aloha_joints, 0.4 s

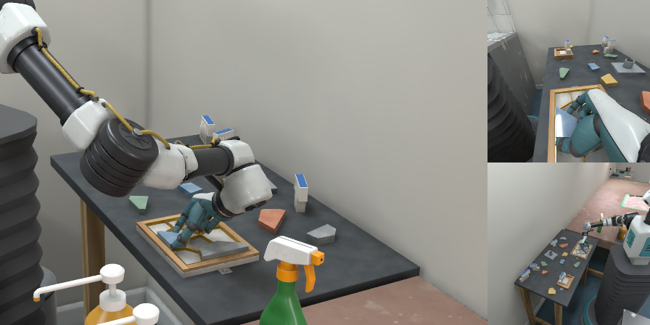R joints -14 58 92 109 -72 -40, 280 -358 33, -38 46 -80, 77 63 0, 32, tips 15 14 124, 15 77 126, 6 45 64, -10 41 58, -22 41 52. Torso joints 457. Camera -869 -1282 764, 77 52 -36, 57 -82 4
[-0.236, 1.014, 1.598, 1.907, -1.249, -0.700, 0.34, 0.015, 0.014, 0.124, 0.015, 0.077, 0.126, 0.006, 0.045, 0.064, -0.010, 0.041, 0.058, -0.022, 0.041, 0.052, 0.457]

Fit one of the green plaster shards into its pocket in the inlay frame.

[-0.286, 1.118, 1.664, 2.002, -1.188, -0.678, 0.42, 0.015, 0.010, 0.124, 0.015, 0.084, 0.126, 0.006, 0.044, 0.072, -0.010, 0.040, 0.064, -0.021, 0.039, 0.055, 0.457]
